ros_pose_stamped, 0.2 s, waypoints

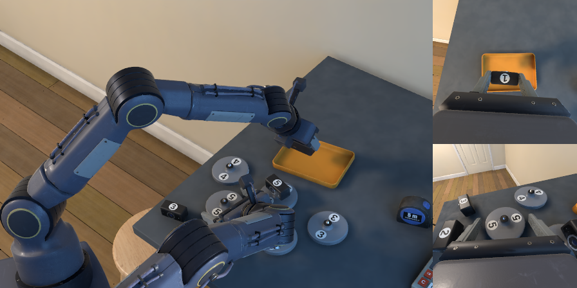R 459 260 888, -37 80 -48, 91 42 0, 104. L 669 340 958, 37 33 -87, 66 -75 -1, 59. Camera 357 -824 2162, 7 71 -70, 97 -20 -11
right_pose: {position: {x: 0.4595, y: 0.2602, z: 0.8876}, orientation: {x: -0.464, y: -0.725, z: -0.274, w: 0.428}}
right_gripper: {position: 0.1042}
left_pose: {position: {x: 0.6687, y: 0.3402, z: 0.9581}, orientation: {x: -0.905, y: -0.339, z: -0.239, w: 0.094}}
left_gripper: {position: 0.0592}

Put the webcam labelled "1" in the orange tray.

right_pose: {position: {x: 0.4594, y: 0.2598, z: 0.8879}, orientation: {x: -0.464, y: -0.726, z: -0.272, w: 0.429}}
left_pose: {position: {x: 0.6823, y: 0.3382, z: 0.9508}, orientation: {x: -0.906, y: -0.335, z: -0.240, w: 0.094}}
left_gripper: {position: 0.0472}
